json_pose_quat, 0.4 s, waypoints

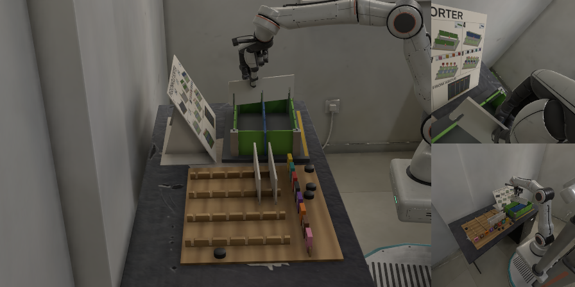R 677 -208 225, -4 -8 -100, 46 -89 5, 0, tips 21 54 176, 33 76 177, 7 75 178, -15 61 79, -31 59 72. Base. Camera 462 1778 941, 16 -89 -43, -99 -16 -3
{"arm": {"position": [0.677, -0.208, 0.225], "rotation": [0.032, 0.970, 0.238, -0.031], "gripper": 0.000, "thumb": [0.021, 0.054, 0.176], "index": [0.033, 0.076, 0.177], "middle": [0.007, 0.075, 0.178], "ring": [-0.015, 0.061, 0.079], "little": [-0.031, 0.059, 0.072]}, "base": [0.000, 0.000, 0.000]}

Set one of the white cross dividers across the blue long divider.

{"arm": {"position": [0.680, -0.317, 0.211], "rotation": [0.041, 0.995, 0.077, -0.045], "thumb": [0.024, 0.078, 0.166], "index": [0.031, 0.065, 0.173], "middle": [0.007, 0.063, 0.171], "ring": [-0.015, 0.062, 0.079]}}
